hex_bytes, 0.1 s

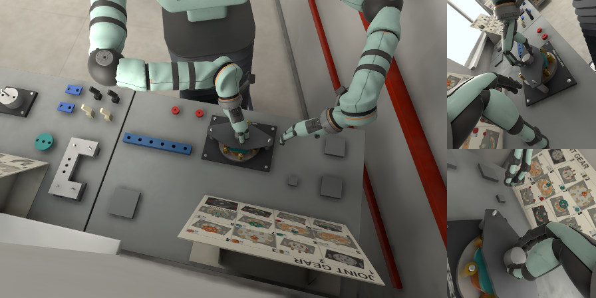R 25 845 377, 0 100 0, 30 0 -95, 25, tips 12 19 105, 20 57 106, 5 57 105. L 193 804 341, 0 100 0, 99 0 14, 81, tips 13 11 103, 20 -89 104, 6 -90 105. Base. Camera 924, -3 93 36, 100 3 0

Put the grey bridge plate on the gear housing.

800800800800800800A007FF7E98018018177FF8008177FF800800800800800800000800800800800800800800800800800800800
